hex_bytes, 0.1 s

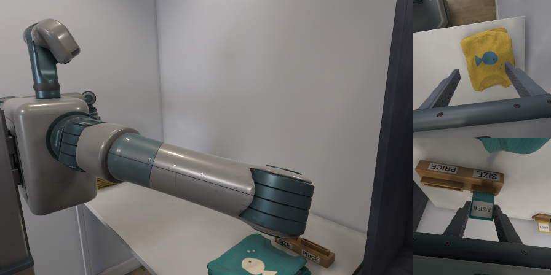R 276 493 831, 53 71 47, -67 0 75, 49. L -618 351 1393, 0 100 -1, -67 0 74, 100. Base. Camera 582, 0 22 98, 100 2 0

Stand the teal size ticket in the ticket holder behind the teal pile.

80F80080E800800800A41800800800800800800370800800800
